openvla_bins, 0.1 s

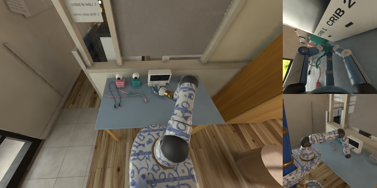R 126 -68 988, -73 -38 57, 15 72 68, 3, tips 0 -19 145, 4 1 146, -5 1 146. Base. Camera 785, 0 -60 -80

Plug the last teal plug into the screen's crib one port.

128 128 128 128 128 128 32 128 128 128 128 128 128 128 128 128 128 128 128
